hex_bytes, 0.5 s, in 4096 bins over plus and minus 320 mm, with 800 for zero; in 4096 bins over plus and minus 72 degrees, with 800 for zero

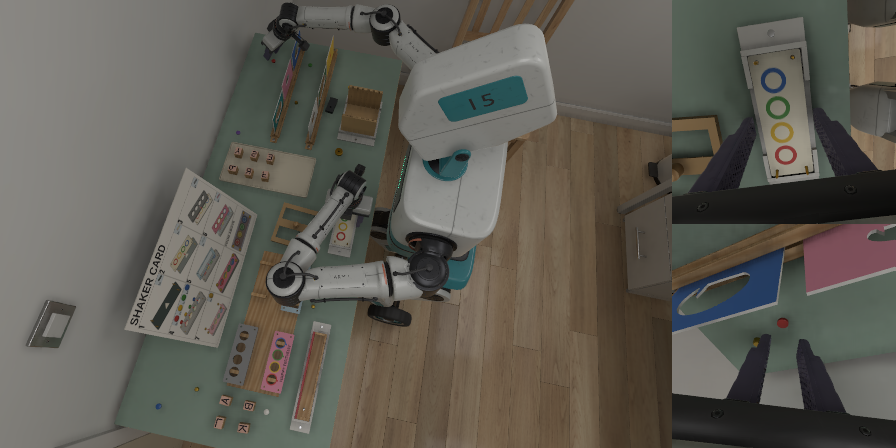R -201 1143 1068, -35 89 29, -65 0 -76, 32. L 70 1161 425, 0 100 0, 98 0 -20, 70. Base. Camera 1191, 3 94 33, 100 -3 0

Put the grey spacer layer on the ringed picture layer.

800800800800800800C0660271B72080080080074C800800800
